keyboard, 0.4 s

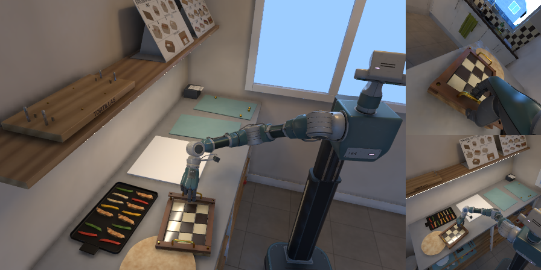R -16 948 965, -5 100 0, -12 -1 -99, 18, tips 15 29 124, 23 62 126, 6 63 125, -10 43 56, -22 41 51. Base. Camera 1009, 2 53 84, 100 -3 0

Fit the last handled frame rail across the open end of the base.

> d1 f2 x15
